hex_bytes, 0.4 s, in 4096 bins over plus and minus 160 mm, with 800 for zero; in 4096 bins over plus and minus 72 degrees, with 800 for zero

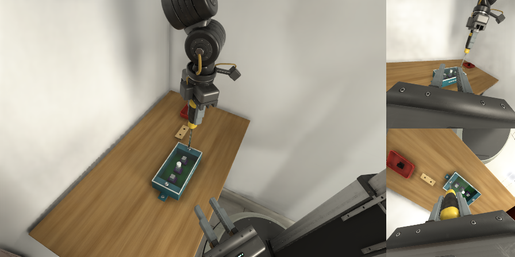R 42 387 407, -1 100 0, 44 0 -90, 29. L 71 430 168, -48 0 88, 88 0 48, 28. Camera 1326, 7 73 68, 100 -10 0

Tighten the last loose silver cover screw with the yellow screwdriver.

7F17E38047FF806255FFB800800800800800800BF4
